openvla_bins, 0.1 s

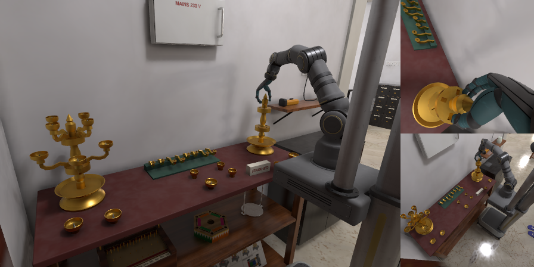R 353 -181 1270, 26 96 12, -76 12 64, 39, tips 12 14 105, 20 65 106, 5 66 106. Base. Camera 523, 1 -95 -32

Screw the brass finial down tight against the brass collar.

128 128 128 128 127 128 91 128 128 128 128 128 128 128 128 128 128 128 128
